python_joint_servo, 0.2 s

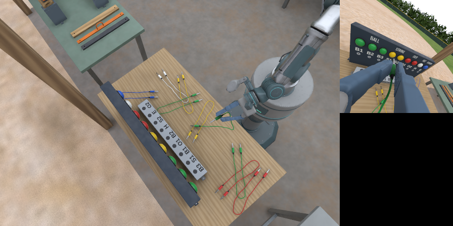R joints -9 -9 144 52 -32 128, 518 -27 436, 88 -28 -37, -20 -95 25, 11. Torso joints 232. Base. Camera 836 157 1382, -15 -33 -93, -78 61 -9
arm.servo_j([-0.157, -0.153, 2.506, 0.910, -0.553, 2.227])
arm.gripper.move(0.011)
torso.move(0.232)
base.move(0.000, 0.000, 0.000)

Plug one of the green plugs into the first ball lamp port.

arm.servo_j([-0.220, -0.052, 2.514, 0.845, -0.605, 2.311])
arm.gripper.move(0.000)
